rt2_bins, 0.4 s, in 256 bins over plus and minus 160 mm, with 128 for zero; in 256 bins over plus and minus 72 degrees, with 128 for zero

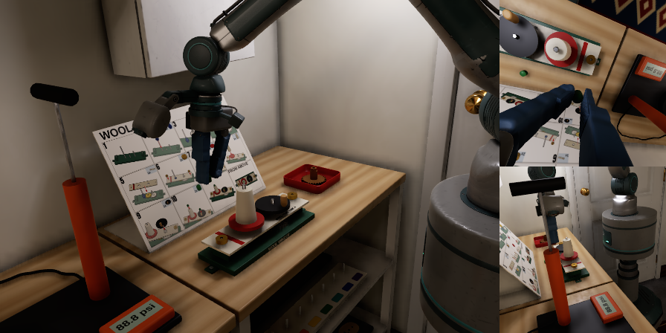R 518 373 177, 1 15 -99, -6 99 14, 16. Base. Camera -129 870 517, 66 -65 -37, -71 -70 -6

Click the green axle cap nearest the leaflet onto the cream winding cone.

0 89 93 134 128 128 128 234 128 128 128
